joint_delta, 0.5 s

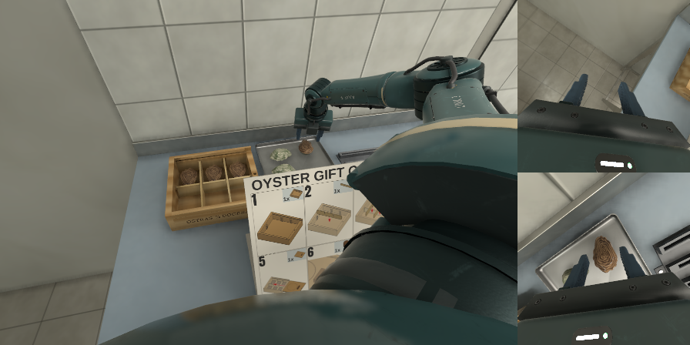R joints 76 73 -102 66 -100 51 52, 470 -627 70, 22 -26 -94, -76 -64 0, 56. L joints 92 62 -103 125 -127 62 65, 483 218 205, 57 -10 -82, -16 -99 1, 56. Torso joints 498. Base. Head -42 46. Camera 89 -54 577, 52 -47 -72, -67 -74 0

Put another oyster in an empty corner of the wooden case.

R429403508322590439395460 B500500500
